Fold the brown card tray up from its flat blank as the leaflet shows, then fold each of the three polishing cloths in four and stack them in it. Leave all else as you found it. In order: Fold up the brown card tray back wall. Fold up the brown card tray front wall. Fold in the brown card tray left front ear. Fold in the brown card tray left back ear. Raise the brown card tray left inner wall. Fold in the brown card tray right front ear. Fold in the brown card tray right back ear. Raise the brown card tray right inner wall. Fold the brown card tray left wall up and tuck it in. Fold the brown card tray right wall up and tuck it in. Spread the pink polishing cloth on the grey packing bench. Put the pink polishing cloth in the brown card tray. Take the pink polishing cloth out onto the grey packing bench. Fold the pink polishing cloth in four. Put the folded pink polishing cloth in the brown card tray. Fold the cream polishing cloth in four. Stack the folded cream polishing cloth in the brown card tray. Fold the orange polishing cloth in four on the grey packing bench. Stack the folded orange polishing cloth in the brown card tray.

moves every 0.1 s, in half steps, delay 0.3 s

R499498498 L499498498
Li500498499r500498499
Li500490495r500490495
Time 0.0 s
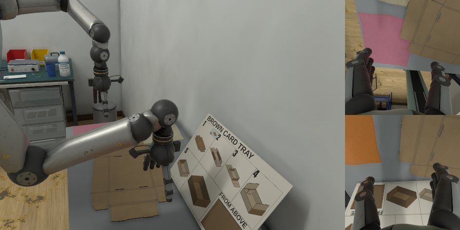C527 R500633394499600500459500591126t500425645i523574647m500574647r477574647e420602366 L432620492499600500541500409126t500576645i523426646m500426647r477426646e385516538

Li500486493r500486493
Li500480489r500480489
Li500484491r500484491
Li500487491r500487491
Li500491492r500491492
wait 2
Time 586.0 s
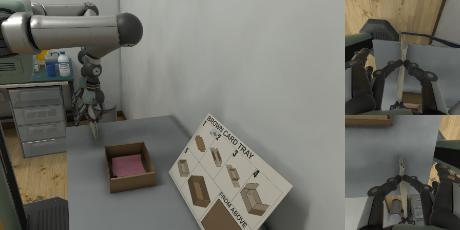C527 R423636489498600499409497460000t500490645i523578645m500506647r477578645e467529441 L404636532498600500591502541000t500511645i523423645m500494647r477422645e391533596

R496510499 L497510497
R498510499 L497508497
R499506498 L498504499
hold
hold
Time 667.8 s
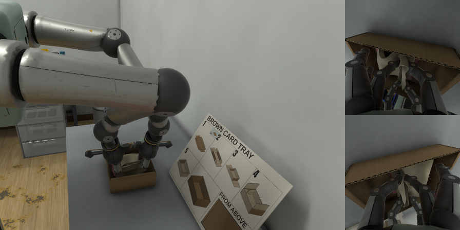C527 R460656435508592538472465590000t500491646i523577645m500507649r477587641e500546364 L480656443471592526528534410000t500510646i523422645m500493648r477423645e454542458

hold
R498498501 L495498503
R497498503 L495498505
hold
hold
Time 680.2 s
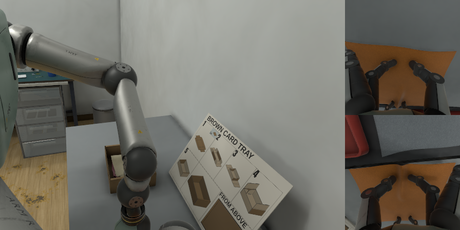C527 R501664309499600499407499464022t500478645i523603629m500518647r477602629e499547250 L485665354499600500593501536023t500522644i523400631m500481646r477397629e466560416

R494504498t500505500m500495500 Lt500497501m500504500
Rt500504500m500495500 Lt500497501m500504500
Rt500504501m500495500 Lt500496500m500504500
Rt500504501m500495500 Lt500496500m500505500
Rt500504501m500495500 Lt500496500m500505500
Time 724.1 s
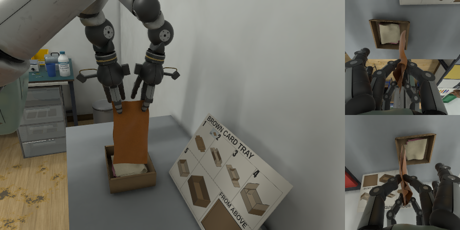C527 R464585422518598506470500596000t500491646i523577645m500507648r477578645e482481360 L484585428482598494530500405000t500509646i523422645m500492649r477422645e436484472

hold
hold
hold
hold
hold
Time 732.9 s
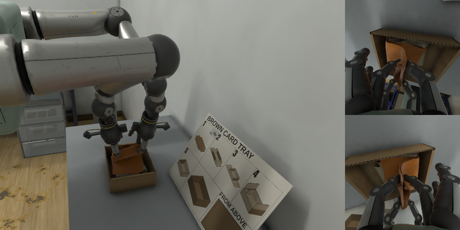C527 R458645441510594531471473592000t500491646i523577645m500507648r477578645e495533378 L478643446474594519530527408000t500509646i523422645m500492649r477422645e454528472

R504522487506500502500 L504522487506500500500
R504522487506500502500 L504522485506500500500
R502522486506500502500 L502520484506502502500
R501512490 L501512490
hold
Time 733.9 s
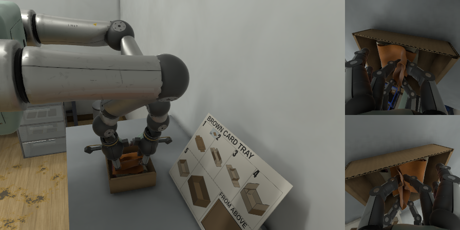C527 R459653437508592537471466590000t500491646i523577645m500507648r477578645e499541369 L480651441472592526529534410000t500509646i523422645m500492649r477422645e457536459

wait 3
R498498501
L498500501
R498498501
L498498501
hold
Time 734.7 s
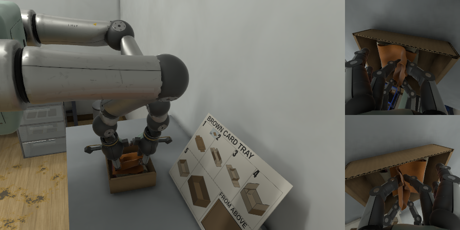C527 R459653437508592537471466590000t500491646i523577645m500507648r477578645e499541369 L480651441472592526529534410000t500509646i523422645m500492649r477422645e457536459

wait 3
R497504503502500501500 L495502503502500501500
R496508505504500501500 L495506505504498501500
R496508505506500502500 L494508507504498501500
R495508505506500502500 L496508507506500502500
R494508507505500504500 L494508507
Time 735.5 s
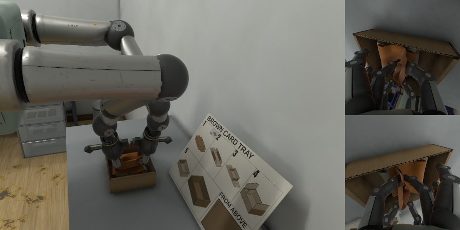C527 R459653438508592538471465589000t500491646i523577645m500507648r477578645e499542369 L479651442472592527529535411000t500509646i523422645m500492649r477422645e457536459

R496506507 L494506507504500501500
R496504505502500501500 L495504505
hold
hold
hold
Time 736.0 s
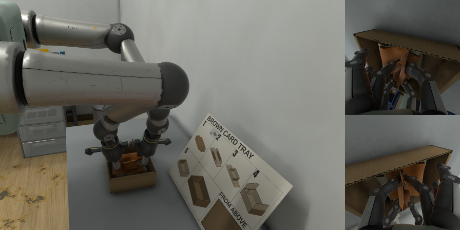C527 R458656440506591542472461588000t500491646i523577645m500507648r477578645e499545368 L479654444470591530529539412000t500509646i523422645m500492649r477422645e458538457

hold
R497478503496500499500e494478515 L499478504496500499500
R496456505490498497500e488456528 L497458510490502497500
R493446509487498494500 L495448511487502496500
R493450510485500494500 L492450514487500496500
R490448522483500493500 L491450526485500496500
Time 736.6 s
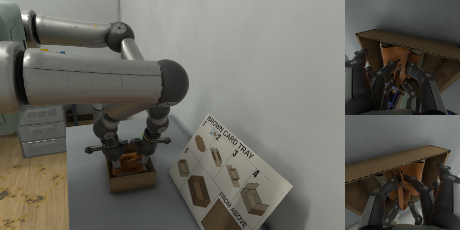C527 R458650440507592538471465589000t500491646i523577645m500507648r477578645e499540371 L479648445472592527528534410000t500509646i523422645m500492649r477422645e457535461

R487448534483500493500 L485452537483500495500
R484448541483500493500 L484450543483500495500
R484450543481502495500 L483452545483500495500
R483462545481500495500e449472563 L481462547483500495500
R483474547483500493500e446478562 L480474550483500495500
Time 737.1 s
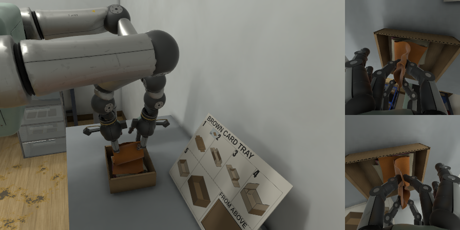C527 R456638447512596526470479593000t500491646i523577645m500507648r477578645e491529384 L477637452476596514529521407000t500509646i523422645m500492649r477422645e449523481

R481480547485500494500 L480482550485500496500
R481484545487500494500 L480488549484498498500
R485496537489500495500 L485498539487498496500
R488512528491500495500e466538534 L490512530490500497500
R495516511e490544514 L494516513
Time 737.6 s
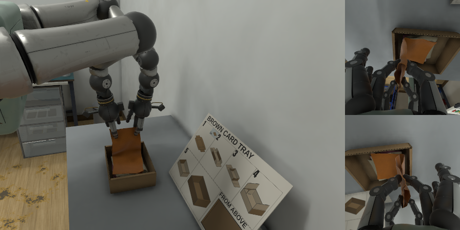C527 R451631459517598510469495595000t500491646i523577645m500507648r477578645e477524400 L472630466480598499530505405000t500509646i523422645m500492649r477422645e435518501

R501514498502500501500e504524499 L500512500502500501500
R502512494 L500512492
R500510492504500501500 L500510492504500501500
R501508488504500501500 L501508488504500501500
R505506481506500502500 L503504480506500502500
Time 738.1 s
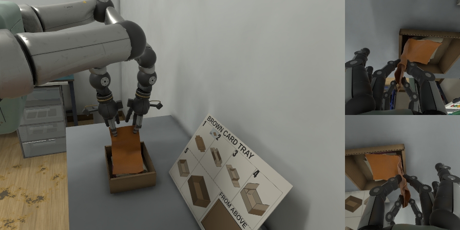C527 R450634463518598507469499595000t500491646i523577645m500507648r477578645e473530404 L471634470481598495530501405000t500509646i523422645m500492649r477422645e432520504

R506506477508500502500 L507504475508500502500
R507506475508500502500 L507504473508500502500
R505506474507500504500 L507504473508500502500
R507506475507500504500 L507506475510500503500
R507508475508500502500 L507508473510500503500
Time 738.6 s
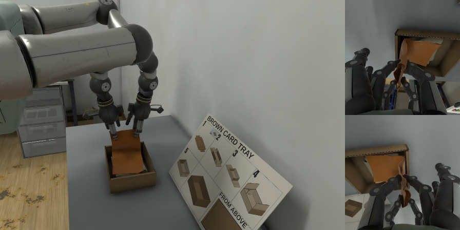C527 R452637459516598512469493595000t500491646i523577645m500507648r477578645e479532399 L472636465479598500530507405000t500509646i523422645m500492649r477422645e437521499

R507508473510500503500 L506508472510500503500
R507508473510500503500 L508506471510500503500
R507508473510500503500 L508508471510500503500
R507512473510500503500 L506512471508500502500
R507516473509500505500 L506514472508500502500
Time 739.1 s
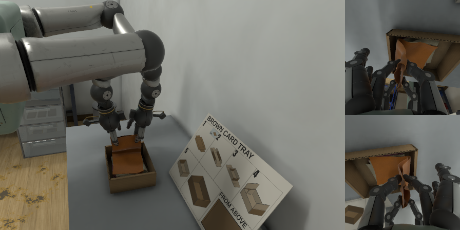C527 R454639452514597521470484594000t500491646i523577645m500507648r477578645e487533390 L475638458476597509530516406000t500509646i523422645m500492649r477422645e445523489

R505518474509500505500e526510466 L507516473510500503500
R505518474508500502500 L507516473510500503500e527512447
R507518475508500502500 L506516472510500503500e524514451
R507518475510500503500 L507516473508500500500
R506520477510500503500 L505520474508500502500
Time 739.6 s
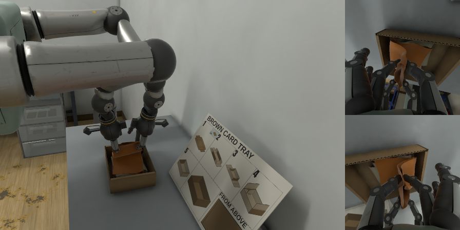C527 R456644446511595528470477593000t500491646i523577645m500507648r477578645e493536382 L476642451474595516529524407000t500509646i523422645m500492649r477422645e451527478

R505520481508500502500 L506520479508500502500
R503524482506500502500 L503522480506500502500
R503522482506500502500 L503522482506500502500
R505522483506500502500 L503520482506500502500
R502520484506500502500 L503518480506502500500
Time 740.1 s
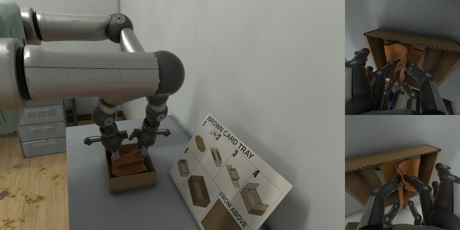C527 R458650441509593535471469591000t500491646i523577645m500507648r477578645e498541373 L478648445472593523529531409000t500509646i523422645m500492649r477422645e456533466

R501512488 L501512488
hold
L498498501
hold
hold
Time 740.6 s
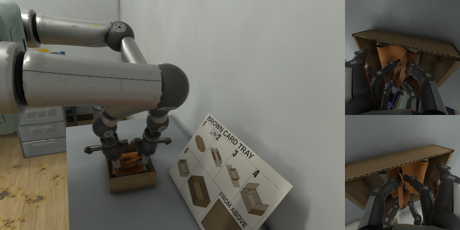C527 R459654437508592538471466589000t500491646i523577645m500507648r477578645e500545367 L479652442472592527528535410000t500509646i523422645m500492649r477422645e457537459

hold
R501504496498500499500 L500502494498498499500
R502508492t500512494 L501506490496498499500t500487494
R500506494496500499500t500506496i500507497m500489494r500506497 L498506491496498499500t500494496i500493497m500512493r500494497
R499500498494500498500t500493498i500517491m500505497r500517491 L499500496494500498500t500507498i500486492m500496497r500483490
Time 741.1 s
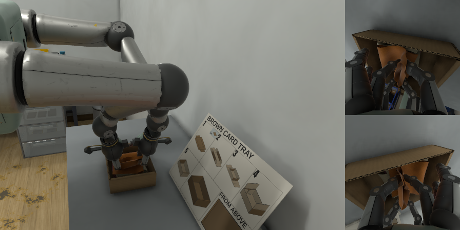C527 R459654437508592537471466590000t500491646i523577645m500507648r477578645e499545367 L480652442472592526529534410000t500509646i523422645m500492649r477422645e457537460

R498498499494500498500t500485499i500519489m500516499r500518489 L498498499494500498500t500516499i500479487m500485498r500482489
R498498499496500499500t500483499i500515490m500518499r500516489 L498498501496500499500t500517499m500483498
R500498500496500499500i500510492r500507494 L498498499496500499500i500489492m500485500r500488491
R500498500496500499500t500493500i500507494m500507500r500506495 L498498499496500499500t500507500i500493494m500493500
R499498498494500498500t500498500m500502500 L498498499494500498500
